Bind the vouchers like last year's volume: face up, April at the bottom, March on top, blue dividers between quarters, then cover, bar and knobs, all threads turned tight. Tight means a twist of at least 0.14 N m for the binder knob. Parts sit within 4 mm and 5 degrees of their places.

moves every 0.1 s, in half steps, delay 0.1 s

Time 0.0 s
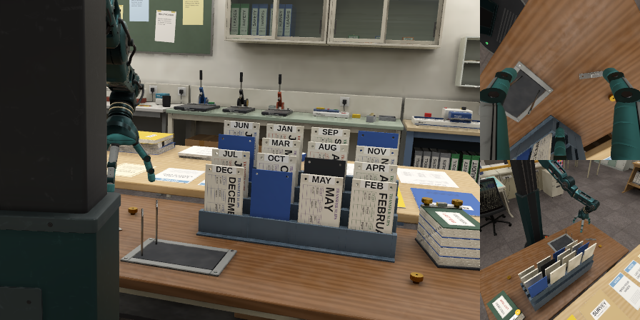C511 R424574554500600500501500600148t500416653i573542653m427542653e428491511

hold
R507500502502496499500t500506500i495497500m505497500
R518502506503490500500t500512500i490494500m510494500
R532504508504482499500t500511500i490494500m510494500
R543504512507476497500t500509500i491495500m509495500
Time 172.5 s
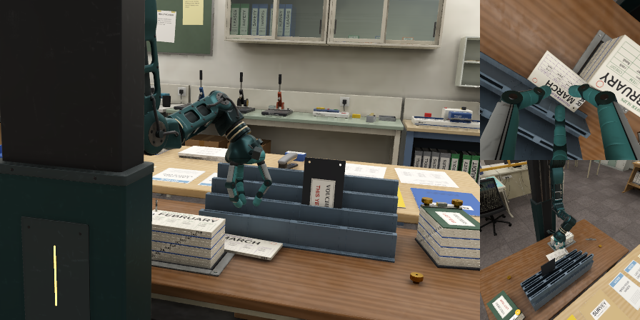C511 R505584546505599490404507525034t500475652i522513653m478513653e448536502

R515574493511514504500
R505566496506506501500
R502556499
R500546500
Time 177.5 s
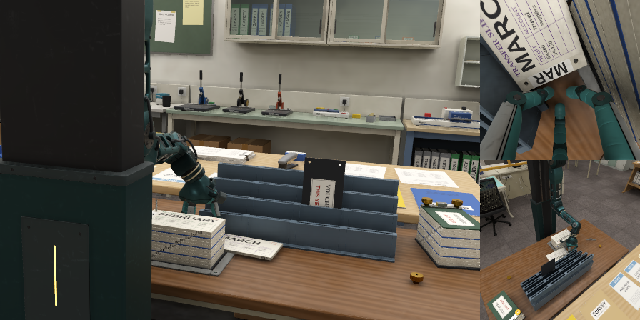C511 R473611561500600500403500476024t500480652i518510653m483510652e443536495

R512496496
R513496494
R513498494
R515500496
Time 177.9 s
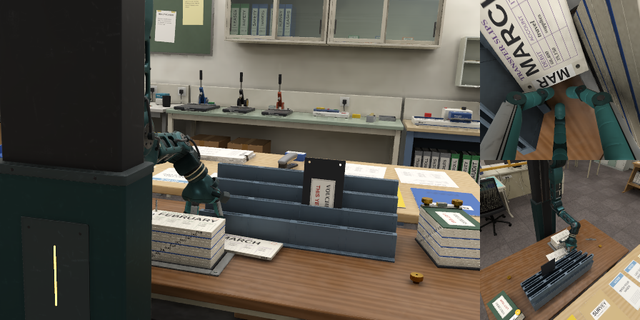C511 R476610560500600500403500475024t500480652i518510653m483510652e443536494

R517500496
R522500495
R525500493
R527500492
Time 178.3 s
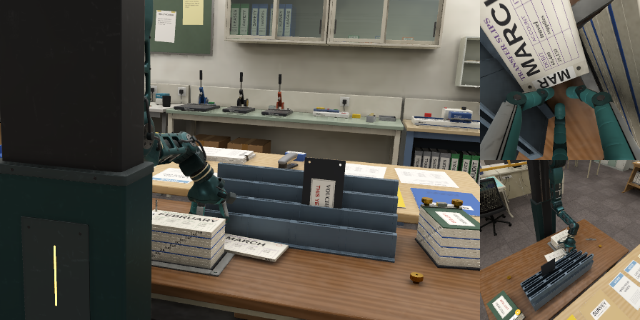C511 R480610559500600500403500475024t500480652i518510653m483510652e443536494

R529500492
R531500493
R529500492
R531500491
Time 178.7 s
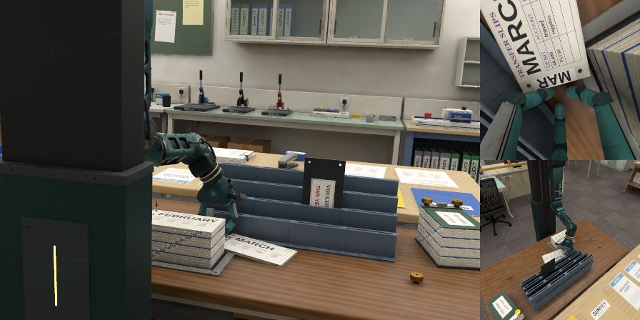C511 R486610558500600500403499475024t500480652i518510653m483510652e443536495

R531500491
R532500492
R532500492
R532500492
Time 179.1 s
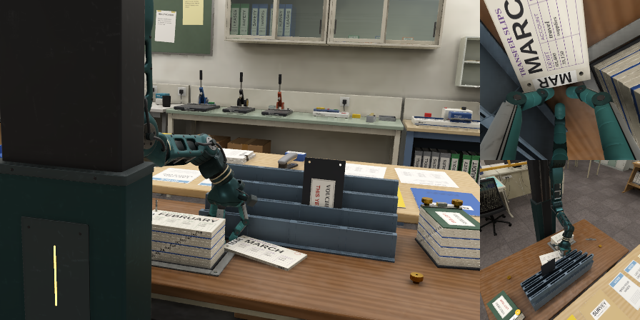C511 R493611556500600500403500475024t500480652i518510653m483510652e444536496

R531500491
R531502491
R530502489
R530502486
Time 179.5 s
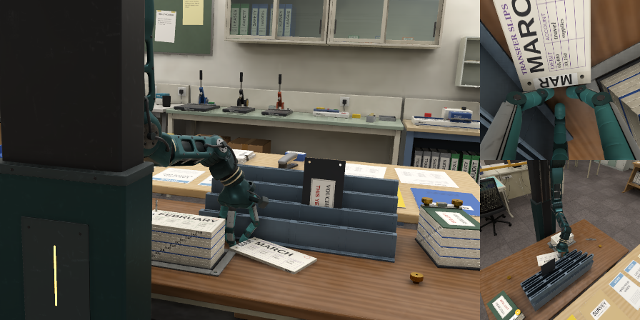C511 R499611554500600500403500475024t500480652i518510653m483510652e445536497

R530500483
R529500479
R528500477
R527500476
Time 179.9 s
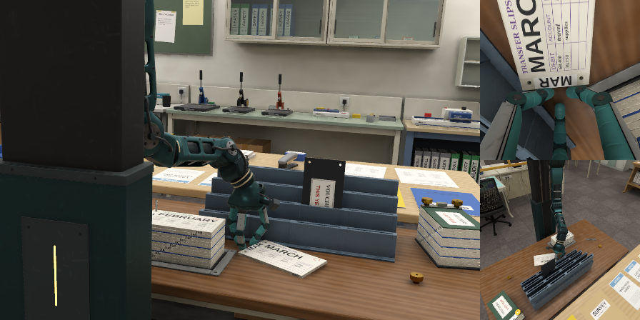C511 R506611550500600500403500475024t500480652i518510653m483510652e446536498

R530498476
R530498476
R530500476
R527500476
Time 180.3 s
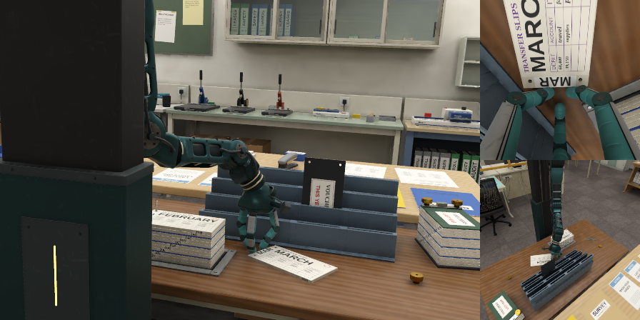C511 R512611545500600500403500475024t500480652i518510653m483510652e447536498

R525500477
R524500478
R525500480
R522500482
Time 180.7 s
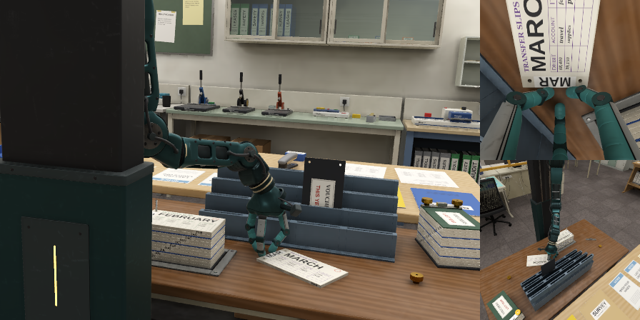C511 R517611540500600500403500475024t500480652i518510653m483510652e448536498

R519500485
R516500487
R511500491
hold
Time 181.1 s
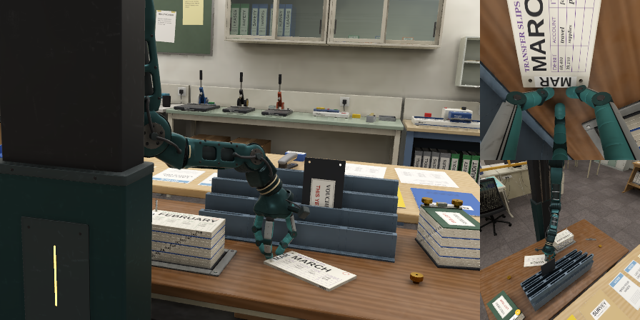C511 R521611537500600500403500475024t500480652i518510653m483510652e450536499

R502500499
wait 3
R505500496
R509500495500504500500
R515500493500506500500
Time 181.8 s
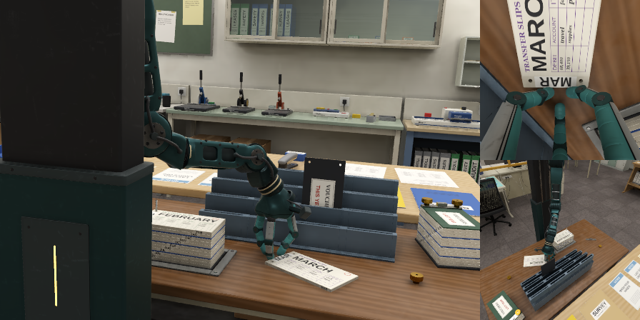C511 R522611536500600500403500475024t500480652i518510653m483510652e450536499

R519500492500508500500
R525500490502510499500
R528498487502512499500
R530500483500514500500
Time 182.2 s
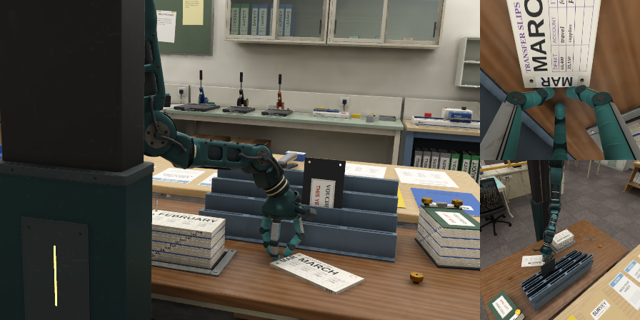C511 R526611535500600500402500481024t500480652i518510653m483510652e453536500

R533500484500516500500
R535500482499516498500
R533500481499516498500
R532500479498514501500
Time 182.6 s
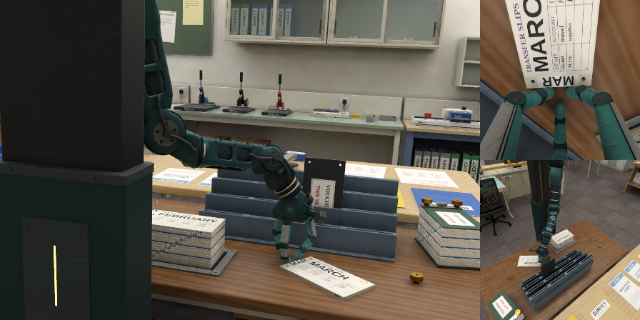C511 R533611531500600500400500492023t500480652i518510653m483510652e458535502

R532498477500516500500
R532498477500516500500
R532500477500516500500
R531500475500516500500
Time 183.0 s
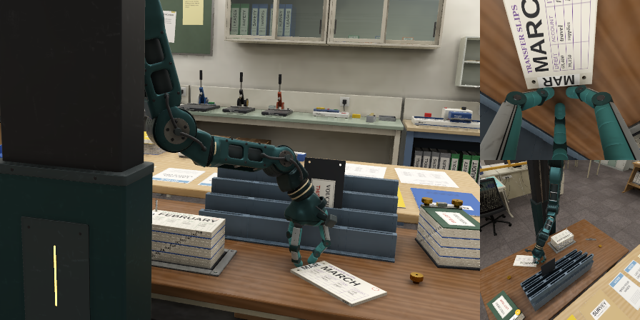C511 R540611526500600500400500503024t500480652i518510653m483510652e464533503

R530500473499516498500
R528500475499514498500
R527500473500514500500
R525500470500512500500
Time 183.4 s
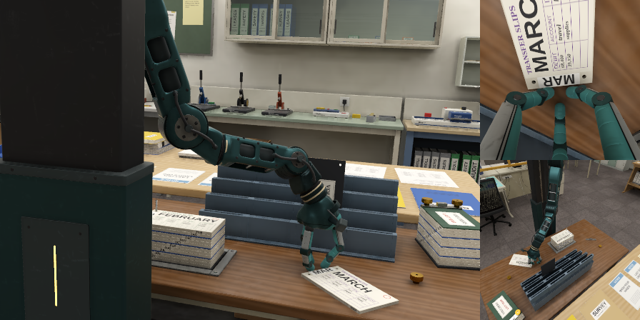C511 R547611521500600500401500515024t500480652i518510653m483510652e469532503

R521498468500508500500
R515498467
R512500464
R511500463
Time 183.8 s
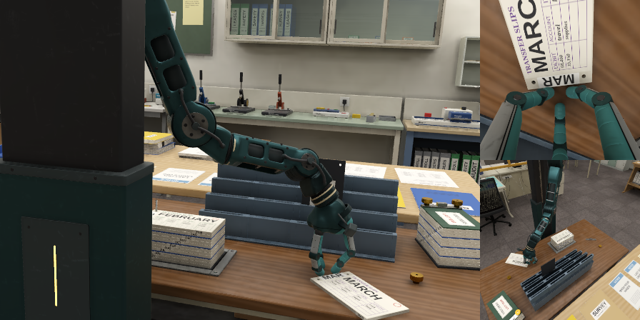C511 R551611514500600500402500521024t500480652i518510653m483510652e473530502

R511500466
R509500467
R509500470
R507500471
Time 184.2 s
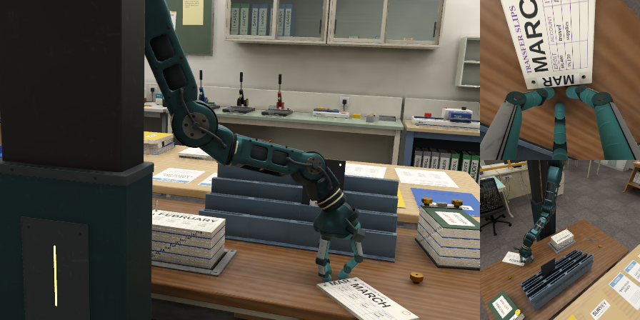C511 R553611506500600500402500521024t500480652i518510653m483510652e475530500

R507500474
R508500478
R506500482
R504498486
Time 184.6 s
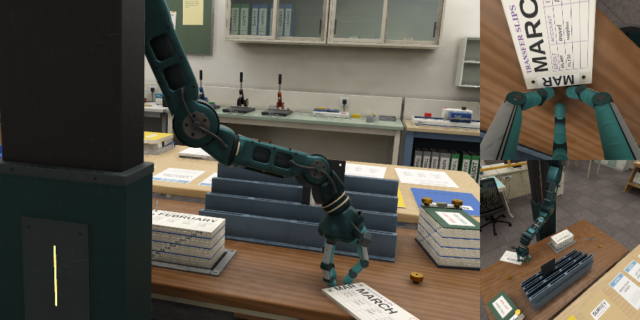C511 R555611501500600500402500521024t500480652i518510653m483510652e476530498

R504500489
hold
hold
hold
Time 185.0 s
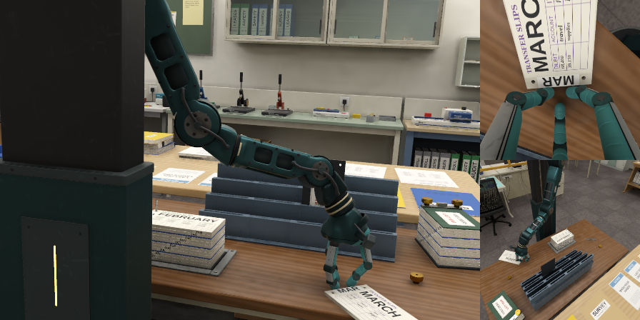C511 R556611499500600500402500521024t500480652i518510653m483510652e477529497

R497488505t500498500i501500500m499501500
R496474508
R498456510500502500500t500499500
R496442511503502500500
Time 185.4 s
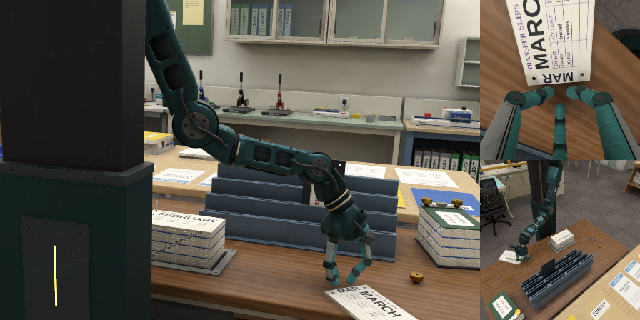C511 R555608499500600500402500521025t500479652i518510653m482510652e475530497

R498428520514504502500
R500418528525506503500
R501418540537510501500
R502426547545512502500
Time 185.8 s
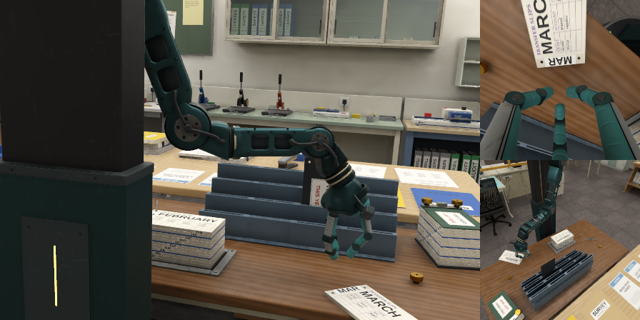C511 R555593504500600510403498524026t500479652i518511653m482511652e472531497

R503436549549512504500
R506446549549512504500
R506452549551512503500
R504456550551514503500
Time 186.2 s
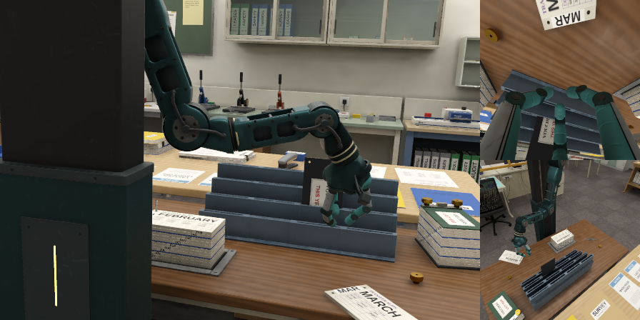C511 R556579515501590543405487530026t500479652i518511653m481511652e472531495

R503460549549514504500
R503462549550512501500
R503462549550512501500
R503464549551514503500
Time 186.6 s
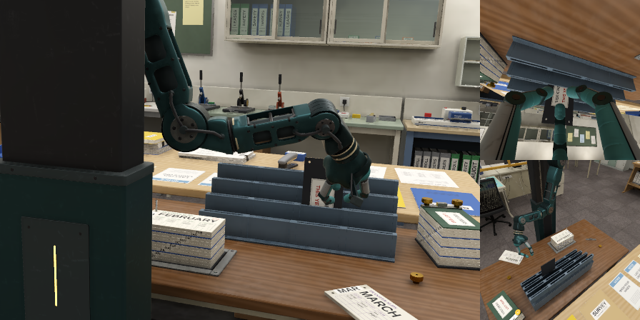C511 R557569527506569572409474532026t500479652i518511653m481511652e472531493

R504464550551514503500
R502464550550512501500
R502466550548512502500
R502468547545512502500
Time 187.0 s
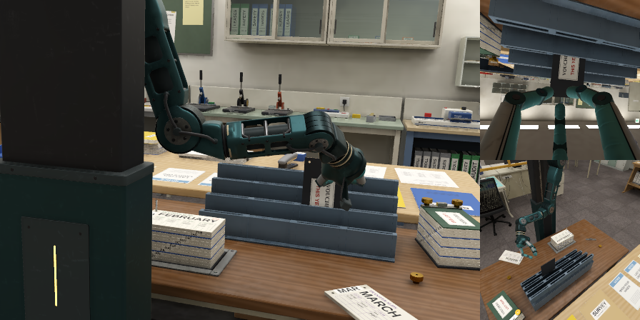C511 R558560538513538592412462528026t500479652i518511653m481511652e469532493

R503472542541510503500
R503476536535508502500
R503480529527508502500
R501486520521506501500
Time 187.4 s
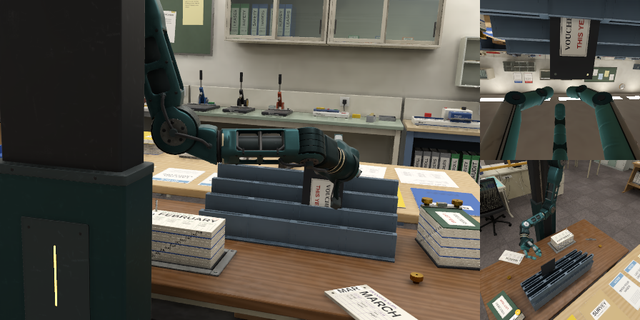C511 R559553548519509598415452521026t500479652i518511653m481511652e467533495

R499492511
hold
hold
hold
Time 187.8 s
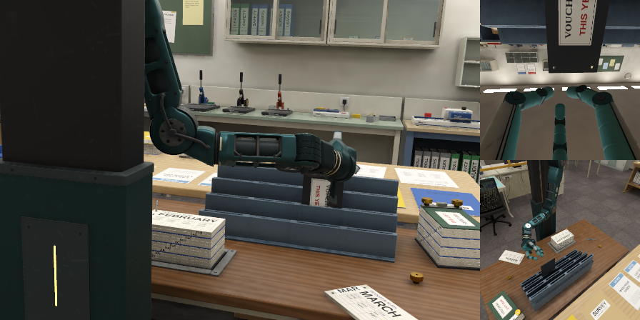C511 R559551550522500598415450519026t500479652i518511653m481511652e466533495

B497500496
B487500485
B473501470
R500496490 B460502456
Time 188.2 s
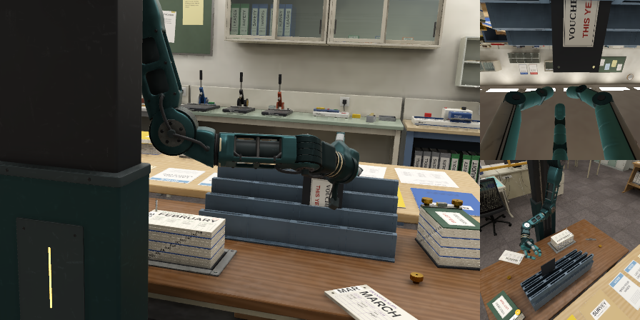C511 R560552544525501597416450522026t500479652i518511653m481511652e466533493

R500494484502502499500 B449502445
B442503437
R496498495 B439504431
B440504432
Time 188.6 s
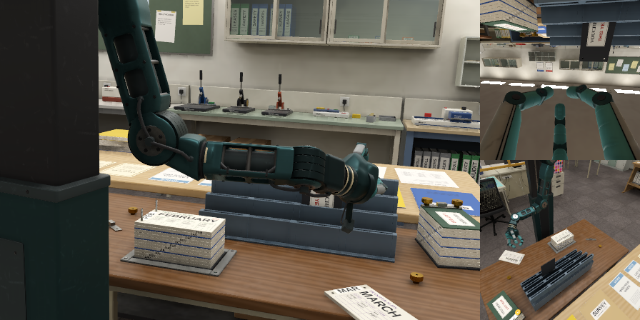C511 R564551499542500591421450537026t500479652i518511653m481511652e462533469

B444503438
B452502447
B463502458
R502502506 B476501472
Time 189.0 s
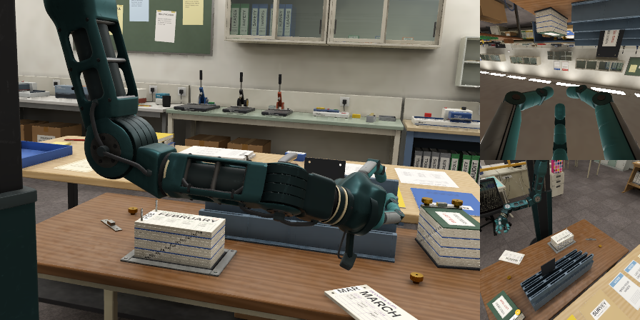C511 R558551454557500582429450550026t500479652i518511653m481511652e452533442

B490500489
R504504512
hold
hold
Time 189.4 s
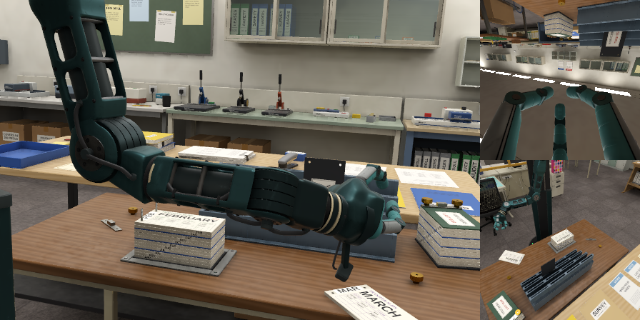C511 R557551448560500580431450552026t500479652i518511653m481511652e449533435

hold
hold
R499498498
hold
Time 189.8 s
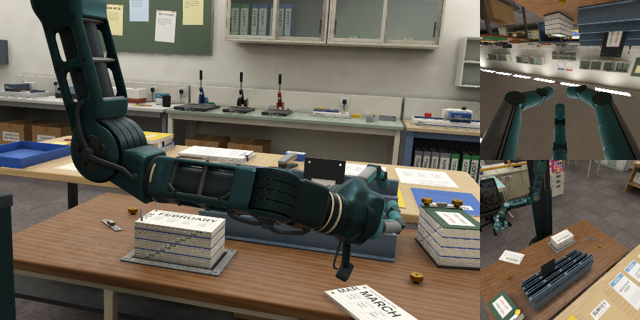C511 R557551447560500580431450552026t500479652i518511653m481511652e449533435

hold
hold
hold
R499504498
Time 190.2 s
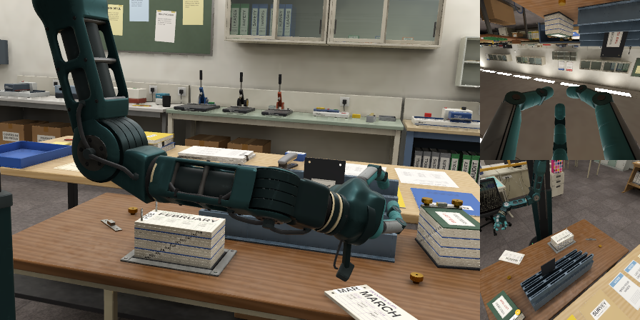C511 R557551448560500580431450552026t500479652i518511653m481511652e449533435

R499514498e500514500
R500526500e500528500
R501536502e500538500
R501544502e500540500
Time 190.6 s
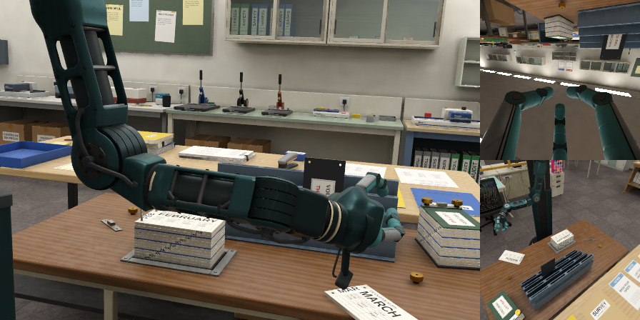C511 R557555447560500580431450552026t500479652i518511653m481511652e449536435

R500552500e502542499
R499550498e502542499
R500542500e500542500
R500540500e500542500
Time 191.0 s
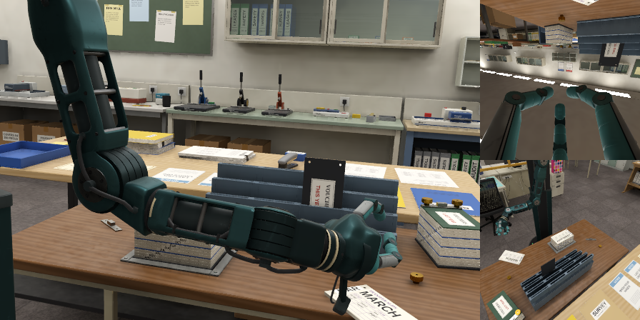C511 R557566447560500580431450552026t500479652i518511653m481511652e449545435

R500542500e500542500
R500540500e500542500
R500540500e500542500
R500542500e500542500
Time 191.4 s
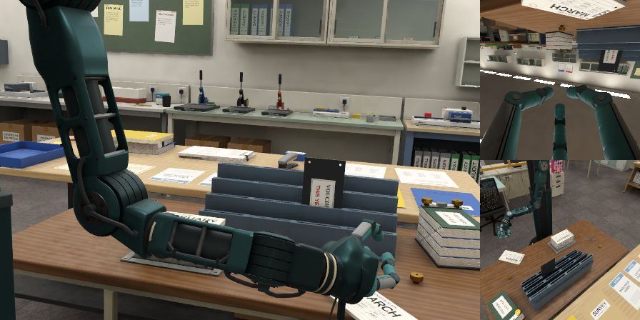C511 R557574447560500580431450552026t500479652i518511653m481511652e449554435

R500542500e500542500
R500542500e500542500
R500542500e500542500
R500540500e500542500
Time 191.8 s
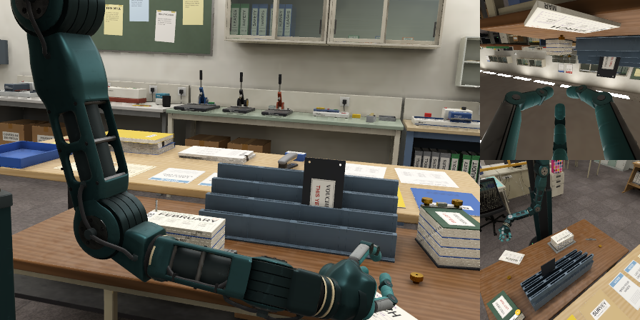C511 R557584448560500580431450552026t500479652i518511653m481511652e449563435

R500538500e500542500
R500542500e500542500
R500544500e500542500
R500542500e500542500
